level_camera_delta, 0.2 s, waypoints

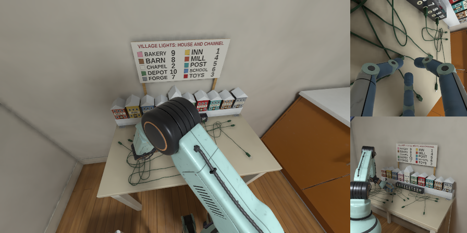R -6 642 402, 62 58 53, 79 -47 -40, 24, tips 0 -19 147, 18 10 147, -18 10 147. Base. Camera 1503, 0 71 70, 100 0 0

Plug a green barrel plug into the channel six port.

R512505513500499500499i500500500m501500501
